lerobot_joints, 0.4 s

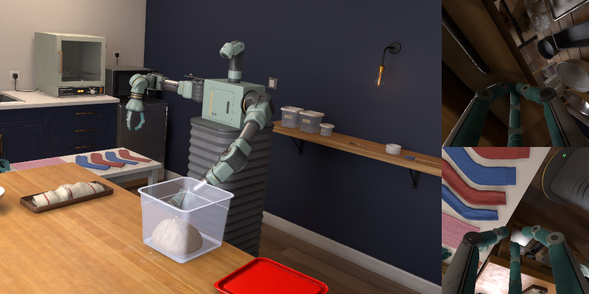R joints 90 88 -84 131 -125 107 99, 342 -412 1037, 13 1 -99, 1 100 1, 27, tips 0 -22 147, 19 11 146, -18 10 146. L joints 59 22 -114 63 -11 -60 147, 699 187 783, 95 0 -32, -32 0 -95, 3, tips 0 9 147, 8 -5 147, -8 -5 147. Torso joints 423. Base. Camera 1684 1542 1579, -70 -67 -25, -71 70 9
{"right_j1.pos": 89.7, "right_j2.pos": 87.8, "right_j3.pos": -84.1, "right_j4.pos": 130.6, "right_j5.pos": -125.1, "right_j6.pos": 106.7, "right_j7.pos": 99.5, "right_grip.pos": 19, "right_thumb_x.pos": 0.0, "right_thumb_y.pos": -21.8, "right_thumb_z.pos": 146.5, "right_index_x.pos": 18.5, "right_index_y.pos": 10.8, "right_index_z.pos": 146.4, "right_middle_x.pos": -18.1, "right_middle_y.pos": 10.3, "right_middle_z.pos": 146.5, "left_j1.pos": 58.6, "left_j2.pos": 22.0, "left_j3.pos": -113.5, "left_j4.pos": 62.9, "left_j5.pos": -10.6, "left_j6.pos": -59.7, "left_j7.pos": 147.1, "left_grip.pos": 2, "left_thumb_x.pos": 0.0, "left_thumb_y.pos": 9.4, "left_thumb_z.pos": 146.6, "left_index_x.pos": 8.5, "left_index_y.pos": -5.1, "left_index_z.pos": 147.0, "left_middle_x.pos": -8.0, "left_middle_y.pos": -5.1, "left_middle_z.pos": 147.0, "t1.pos": 422.5, "forward.pos": 0.0, "left.pos": 0.0, "turn_left.pos": 0.0}

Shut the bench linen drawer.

{"right_j1.pos": 89.6, "right_j2.pos": 87.7, "right_j3.pos": -84.1, "right_j4.pos": 130.5, "right_j5.pos": -125.1, "right_j6.pos": 106.7, "right_j7.pos": 99.5, "right_grip.pos": 18, "right_thumb_x.pos": 0.0, "right_thumb_y.pos": -21.0, "right_thumb_z.pos": 146.5, "right_index_x.pos": 18.6, "right_index_y.pos": 10.9, "right_index_z.pos": 146.3, "right_middle_x.pos": -17.8, "right_middle_y.pos": 10.1, "right_middle_z.pos": 146.3, "left_j1.pos": 59.2, "left_j2.pos": 19.9, "left_j3.pos": -113.6, "left_j4.pos": 57.4, "left_j5.pos": -11.9, "left_j6.pos": -55.8, "left_j7.pos": 147.4, "left_grip.pos": 10, "left_thumb_x.pos": 0.0, "left_thumb_y.pos": 9.9, "left_thumb_z.pos": 147.1, "left_index_x.pos": 12.5, "left_index_y.pos": -12.0, "left_index_z.pos": 150.0, "left_middle_x.pos": -14.0, "left_middle_y.pos": -12.2, "left_middle_z.pos": 150.0, "t1.pos": 422.6, "forward.pos": 0.0, "left.pos": 0.0, "turn_left.pos": 0.0}
